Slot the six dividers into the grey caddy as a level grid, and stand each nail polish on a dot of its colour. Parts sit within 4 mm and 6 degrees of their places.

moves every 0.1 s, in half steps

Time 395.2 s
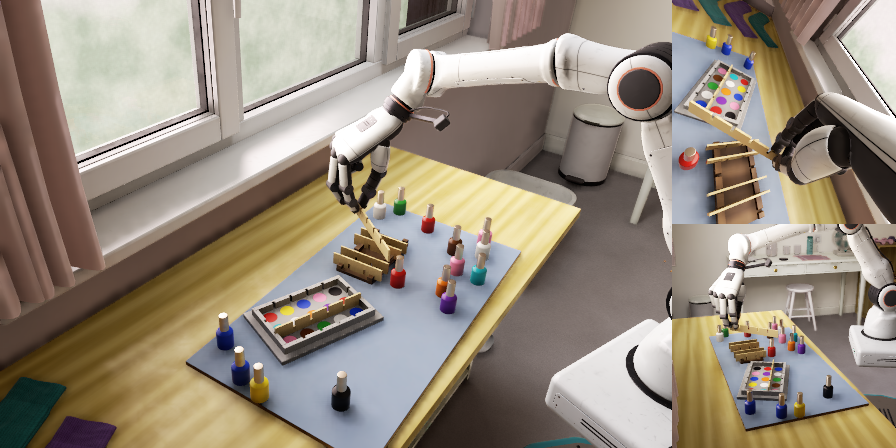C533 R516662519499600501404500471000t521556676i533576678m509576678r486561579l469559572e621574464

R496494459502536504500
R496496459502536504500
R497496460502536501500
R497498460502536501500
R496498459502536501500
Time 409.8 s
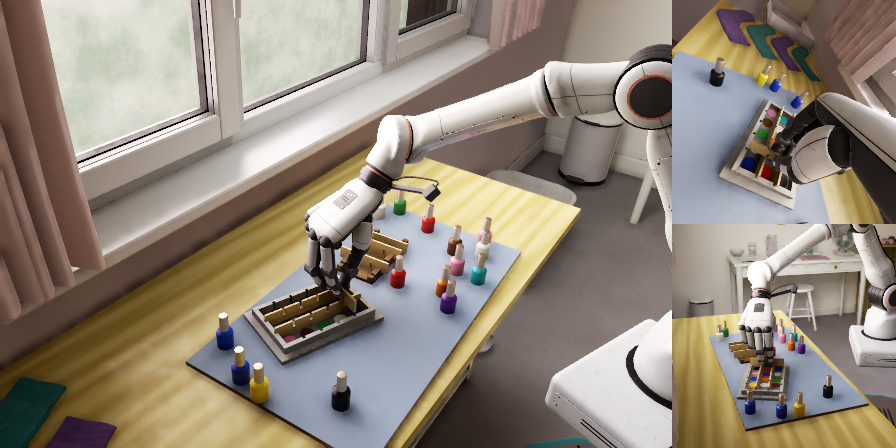C533 R507680474499600494415496448000t521557676i534576678m509577677r485561579l469560572e616572454

R501508498
R502508501
R503504500502500501500
R503502500
hold
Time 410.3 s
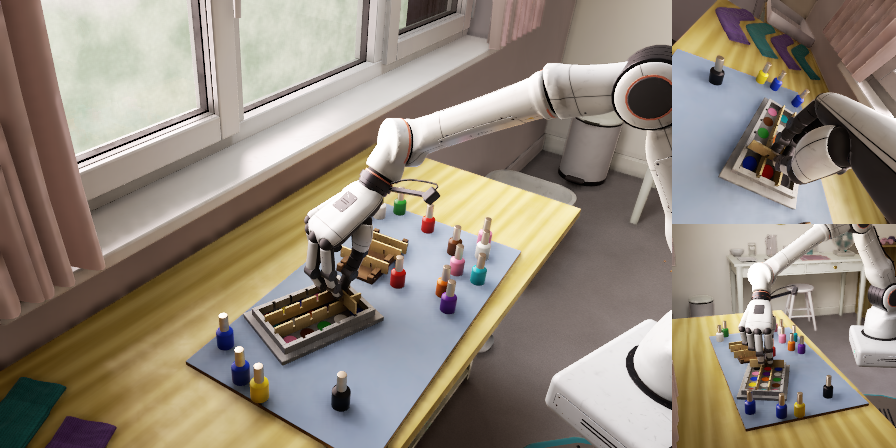C533 R507681474499600494414496448000t521557676i534576678m509577677r485561579l469560572e615573454

hold
Rt501510497i499494498m500495498
Rt500502500i500499500m500499500
Rt500499500i500501500m500501500
Rt500499500i500502500m500502500
Rt500499499i500502499m500502499
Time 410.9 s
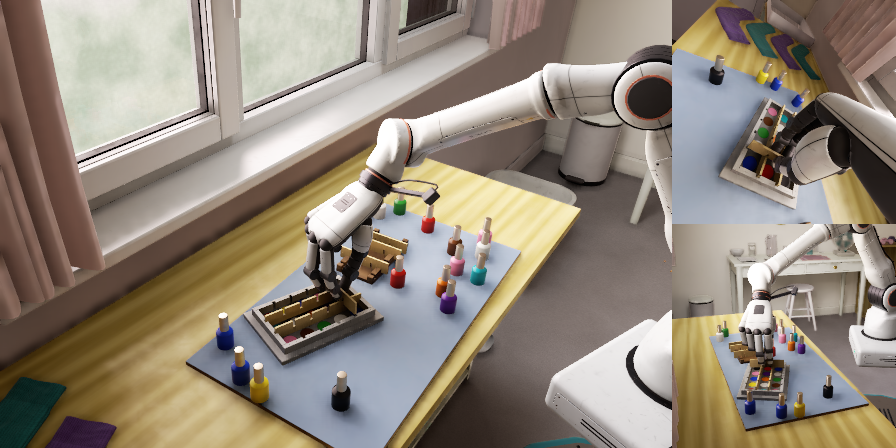C533 R507682474499600494414496448002t520554677i534578678m509578677r485561579l469560572e615573454

Rt500498500i500503500m500503500
Rt500497499i500503500m500504500
Rt500498500m500504501
R503494500
R503484500m500503501
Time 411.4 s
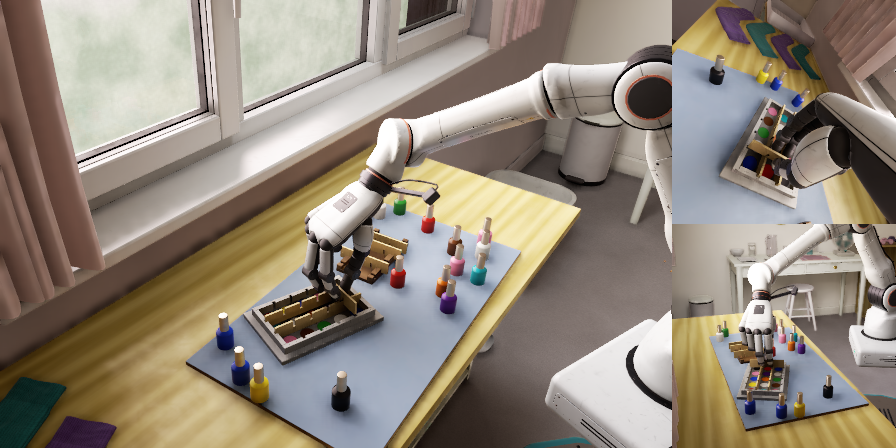C533 R507681474499600494414496448009t520552676i534581678m509583677r485561579l469560572e615573454

R503472502501498498500i500501500m500501500r500499502l500499502
R508466506506496499500t501500500i500502500m500499500r501499502l499500504
R514472508508496499500t501499500r501497508l500498505
R516490509508496499500r500498505l502497508
R511510508506496499500r500496506
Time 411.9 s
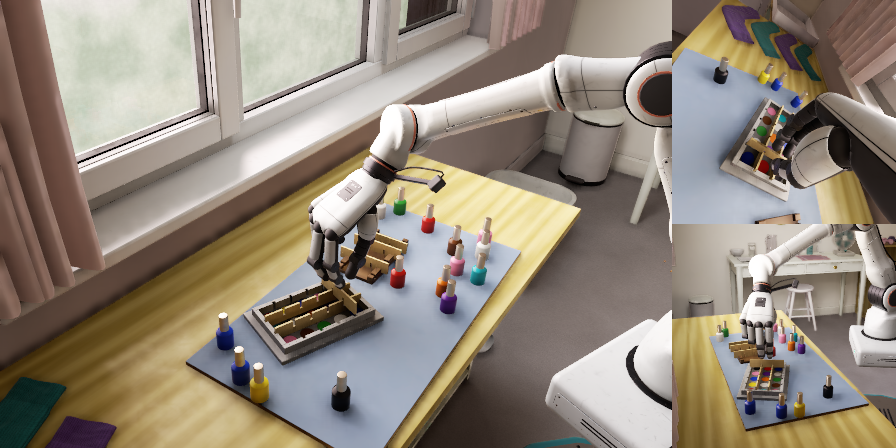C533 R509676476500600499416500446010t521551676i534583678m509582677r486558586l469556580e618571452

R506518505r500497505l502498504
R504518501r500498504l500500503
R503520500r500500503l500500502
R503522500r500501502
R503518500i500501501
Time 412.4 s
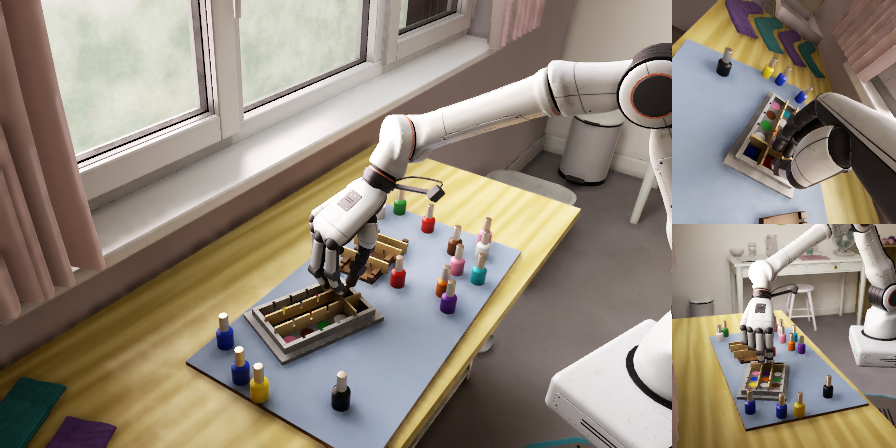C533 R510682477500600500416500445010t521551676i534582678m509582677r486556592l469556584e617572453

R503508500r500501502
hold
hold
R505488506503496500500
R511472516503492500500i500503501
R519464542500484500500i500501500
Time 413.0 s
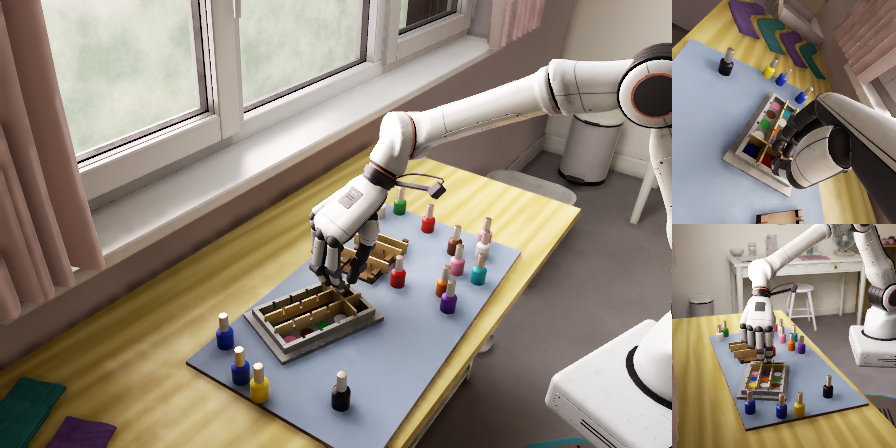C533 R510679478500600501418500443010t521551676i534583678m509582677r486557594l469556584e617572454

R527468571500472500500
R534482591498464499500i500499499
R535494592498464499500
R533504585500468497500
R528510572501472498500
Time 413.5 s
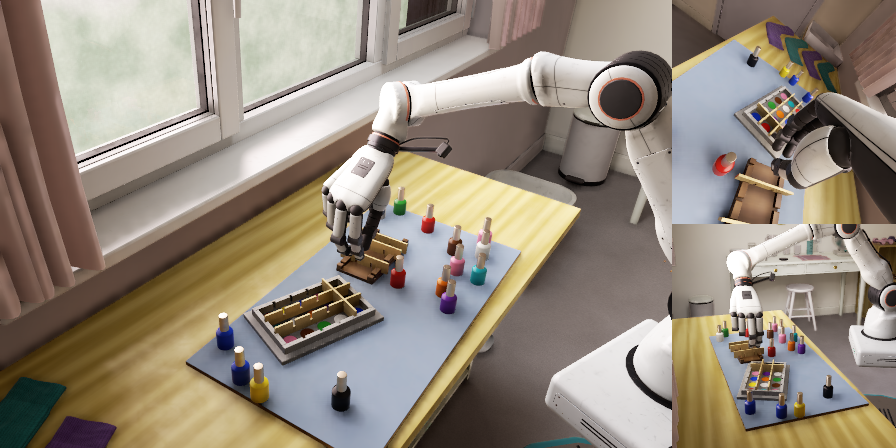C533 R518675500499600500438500421010t521551676i534582678m509582677r486557594l469556584e612579466

R520518550501480498500
R511520528500488497500
R506512512
hold
R503498500
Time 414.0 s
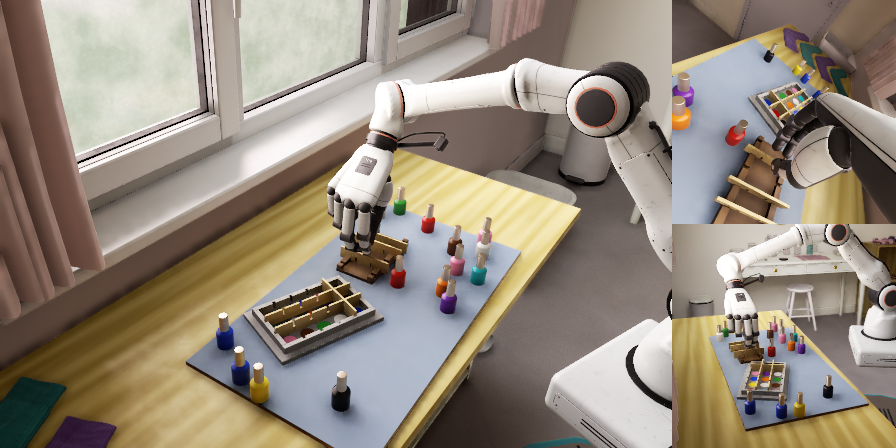C533 R521679507500600500447500415010t521551676i534582678m509582677r486557594l469556584e609585472

hold
hold
hold
R503508500
R503518500
R503524500
